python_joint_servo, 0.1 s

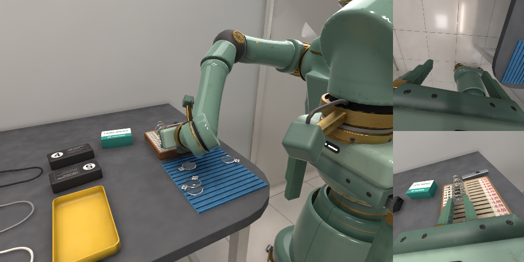R joints 123 -6 -138 70 141 -141 20, 614 -194 51, 13 -92 -38, -99 -14 0, 22. L joints 133 54 -101 104 145 -117 88, 532 282 136, 0 0 -100, 0 -100 0, 110. Torso joints 155. Camera 752 435 358, -30 -86 -42, -94 33 -1
right.servo_j([2.149, -0.099, -2.400, 1.228, 2.469, -2.453, 0.353])
right.gripper.move(0.022)
left.servo_j([2.318, 0.944, -1.769, 1.806, 2.535, -2.044, 1.535])
left.gripper.move(0.110)
torso.move(0.155)

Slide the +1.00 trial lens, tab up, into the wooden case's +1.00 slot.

right.servo_j([2.165, -0.084, -2.377, 1.262, 2.450, -2.441, 0.347])
right.gripper.move(0.028)
